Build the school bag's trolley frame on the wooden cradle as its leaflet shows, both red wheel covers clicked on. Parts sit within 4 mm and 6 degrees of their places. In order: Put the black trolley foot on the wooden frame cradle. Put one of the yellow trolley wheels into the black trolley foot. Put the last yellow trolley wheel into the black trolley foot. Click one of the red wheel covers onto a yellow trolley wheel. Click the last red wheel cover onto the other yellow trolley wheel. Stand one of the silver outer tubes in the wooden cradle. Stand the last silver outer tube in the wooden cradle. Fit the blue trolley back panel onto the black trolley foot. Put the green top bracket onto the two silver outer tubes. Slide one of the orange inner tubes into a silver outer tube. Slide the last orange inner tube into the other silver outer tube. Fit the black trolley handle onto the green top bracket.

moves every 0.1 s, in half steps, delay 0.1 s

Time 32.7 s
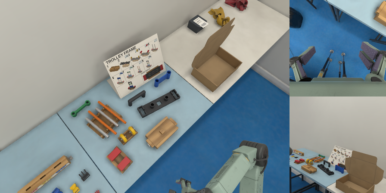C562 R538720240480598500534507594120e621696285

hold
R500494500
R500480500e500482500
R500466500e500466500
R500460500e500458500
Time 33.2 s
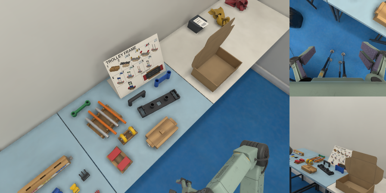C562 R538716240480598500534507594120e620692284

R500468500e502464502
R500480500e500476500
hold
hold
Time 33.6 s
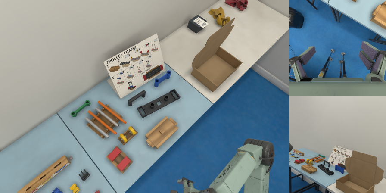C562 R538712240480598500534507594120e621687285

B501499498
B507494489
B518486472
B528477456
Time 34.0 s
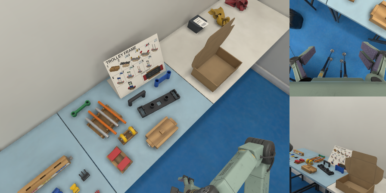C562 R540711248480598502538506592120e624687290

B534472446
B535470444
B531473449
B523480461
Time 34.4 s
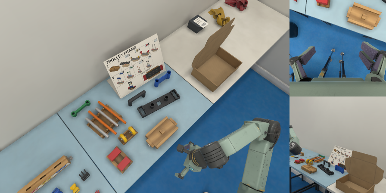C562 R550712286481598504553507585120e639687313

B513489478
hold
hold
hold
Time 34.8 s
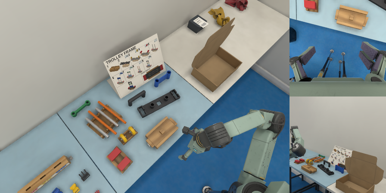C562 R553712294481598505556507583120e643688317

hold
hold
hold
hold
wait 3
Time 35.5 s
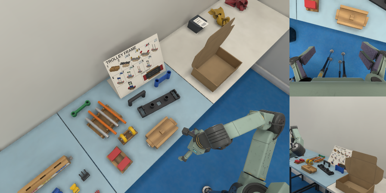C562 R553712294481598505556507583120e643687317

R500510518505504508460
R498522540512508517460
R499534568521512526460
R499544591525516530460
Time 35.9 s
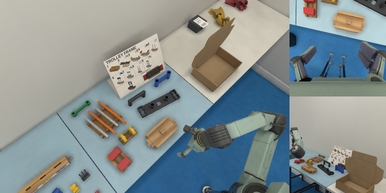C562 R553716303470594515560506580109e651694317

R500552600527520530460
R500554602527520528460
R500558600524520522468
R500562600522520520500
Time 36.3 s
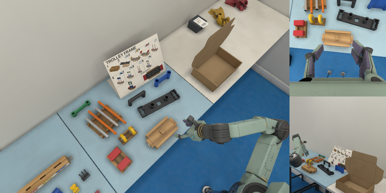C562 R552728325457583537570505572073e663709314

R501564596522518516500
R501566596519518512500
R499568595517516510500
R499570593517516508500
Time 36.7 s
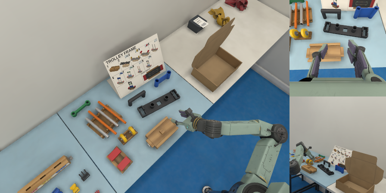C562 R552743346455572553578503563060e667722312

R499570593515516507500
R499572595513514507500
R497568591511514505500
R496562587510512503500
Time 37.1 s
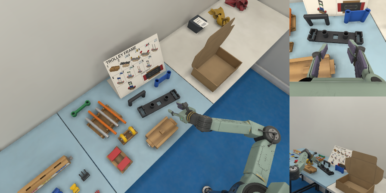C562 R552758366458565564584501554060e666734312

R497546571508510503500
R499534554504508502500
R499520536
R500510518502502502500
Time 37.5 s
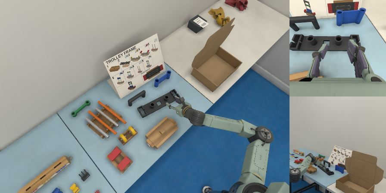C562 R552765378461562568587500550060e662739314

hold
hold
hold
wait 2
R493508511
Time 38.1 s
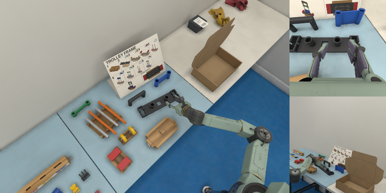C562 R552766379461561569587500549060e662740313

R486518521
R479530532500500498500
R476536539
R476536539
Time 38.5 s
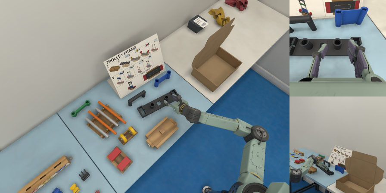C562 R548771385461562568587500549060e657742316

R481530532
R488520521
R495508511
R498502504
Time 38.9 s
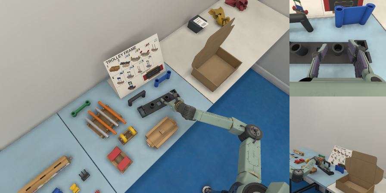C562 R545776390461562568587500549060e653744318

R500500502
hold
R500500500500500500460
R500500500500500500460
R500500500500500500460
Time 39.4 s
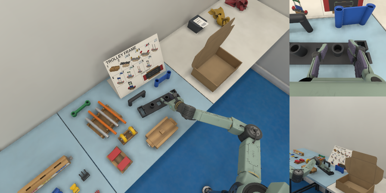C562 R545776391461562569587500549057e653744318

hold
hold
hold
hold
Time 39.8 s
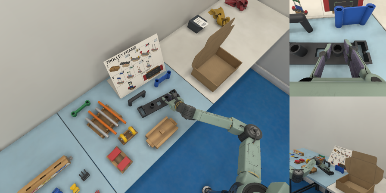C562 R545776391461562569587500549031e653744318

hold
hold
hold
hold
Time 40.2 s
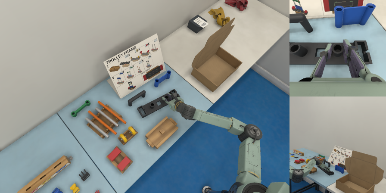C562 R545776391461562569587500549031e653744318

hold
R500478496
R499452488e505470506
R498422462500496502500e516454502
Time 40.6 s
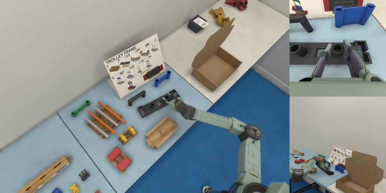C562 R545773390462562569587499549031e653741318

R497410432500492502500
R498428402500488500500
R500462379498484500500
R504494375498482502500
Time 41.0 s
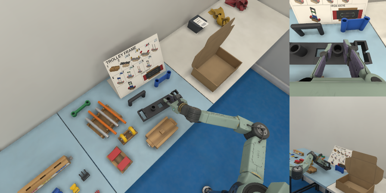C562 R544758373457562566583499555031e660735316

R505512381498480502500
R504514399498482502500e534512475
R503508425498488500500
R502504454498494500500
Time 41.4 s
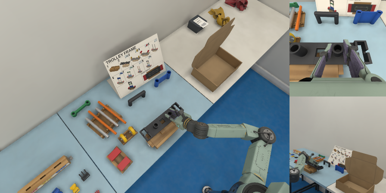C562 R545759350448561560575500566031e666737311

R502500476500496500500
hold
R500498498
R498498500498500502500
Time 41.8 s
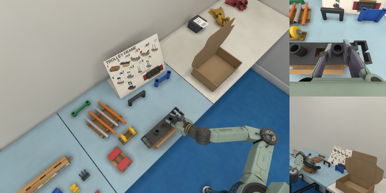C562 R546759345447562558574499568031e667737311

hold
hold
hold
R502500498
R501502492
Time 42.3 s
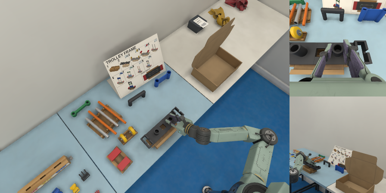C562 R545759345447562558574500568031e667737311

R499504490
R499504490
R499504488
R499504488
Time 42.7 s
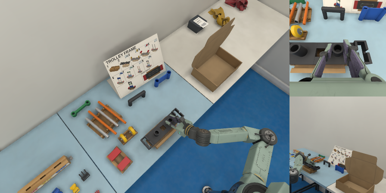C562 R545761343447562558574500568031e667738311

R499506490
R499506492
R499508492500502502500
R499508492
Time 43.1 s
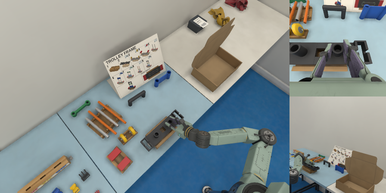C562 R545762341447561558574500567031e666740311

R499508494500500500500
R500510496
R500510498
R500510500
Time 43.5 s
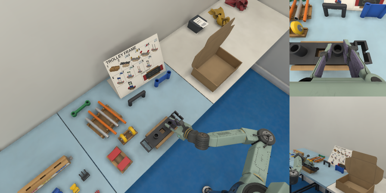C562 R545765340447562559574500567031e666741310

R500510500
R500510500
R502510500
R502510500
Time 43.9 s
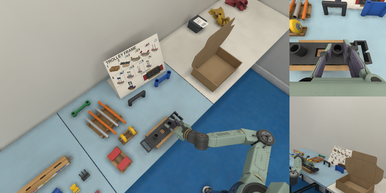C562 R545767340447562559574500567031e666743310

R500506500
hold
R500502498
hold
hold
R500498500
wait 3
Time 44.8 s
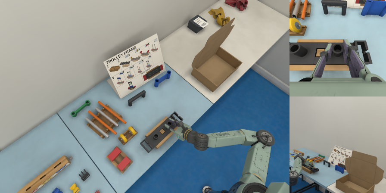C562 R545768340447562559574500567031e667743310

R500500500500500500517
hold
hold
hold
hold
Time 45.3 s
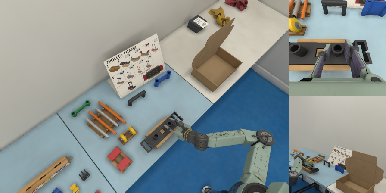C562 R545768340447561559574499567047e666743310

hold
hold
hold
R502490498
R503474494
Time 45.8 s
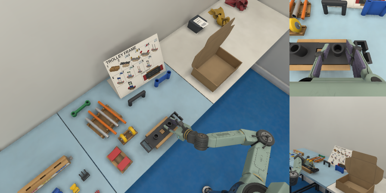C562 R545767340447562559574500567048e667743310

R507448491
R503430488
R466442483496500496500e452450543
R422466479491498493492e400448568
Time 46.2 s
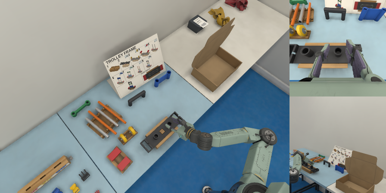C562 R543755337448563558574500567048e663735314

R395488476487498487500e362450574
R389496473482500484500e347452563
R389498471478500482500
R384500469476500480500
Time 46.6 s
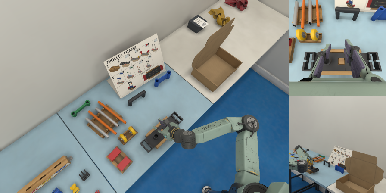C562 R520753331456576548574500568040e632725328

R389500471478500480500
R399500474482500482500
R418500480485500487500
R436500486489500491500
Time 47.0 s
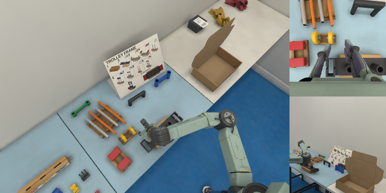C562 R498753326467587536574500567040e602719329

R461500494
R484500498498498498500
R496500500
hold
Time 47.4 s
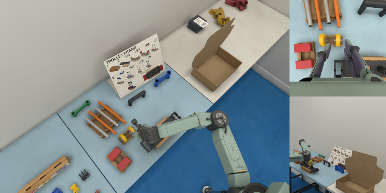C562 R492753325470589533574500568040e596718328

hold
hold
hold
R495514507
R491528513
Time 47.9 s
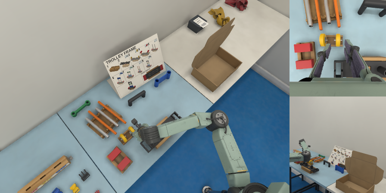C562 R492754325469589533574500568040e596718328

R486544519
R482550522502502502500
R482552520
R485544515
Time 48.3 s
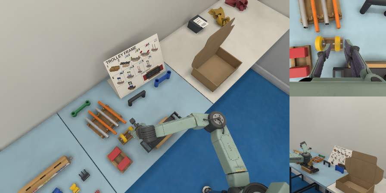C562 R488764330469589534574500567040e595723328

R489528511
R495514507
hold
hold
